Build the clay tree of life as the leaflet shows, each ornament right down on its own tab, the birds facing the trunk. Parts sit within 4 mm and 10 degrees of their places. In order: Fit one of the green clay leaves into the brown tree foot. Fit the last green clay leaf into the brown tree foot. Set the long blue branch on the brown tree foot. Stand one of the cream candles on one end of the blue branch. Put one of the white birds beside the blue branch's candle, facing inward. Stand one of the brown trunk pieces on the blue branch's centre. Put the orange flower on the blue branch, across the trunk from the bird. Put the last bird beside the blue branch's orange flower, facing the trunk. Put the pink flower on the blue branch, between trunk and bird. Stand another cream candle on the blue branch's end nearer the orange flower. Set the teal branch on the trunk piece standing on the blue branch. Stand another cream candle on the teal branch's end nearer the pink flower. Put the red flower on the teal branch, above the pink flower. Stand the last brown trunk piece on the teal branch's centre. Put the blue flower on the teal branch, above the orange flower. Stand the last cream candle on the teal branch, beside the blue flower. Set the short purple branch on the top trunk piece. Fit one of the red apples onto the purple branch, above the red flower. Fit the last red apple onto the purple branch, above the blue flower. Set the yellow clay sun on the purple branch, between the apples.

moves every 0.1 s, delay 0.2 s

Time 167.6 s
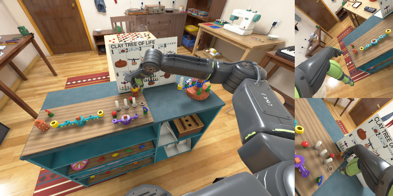C544 R481602365505600504431500573030t515525625i524569626m506569626r490540566l478539560e570557331 L378569286500600500531500405096t515512623i521394624m504394625r487393622l472396602e371553195

R480510493498498503500
R489507495
R496503498
hold
hold
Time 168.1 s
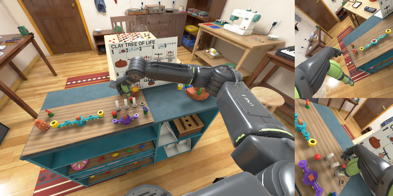C544 R469607361500600500429500570030t515525625i524569626m506569626r490540566l478539560e563560332 L378569286500600500531500405096t515512623i521394624m504394625r487393622l472396602e372553195

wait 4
R502499499
hold
hold
hold
R502510499t500502500i500498500m500498500
R502521497
R502527497
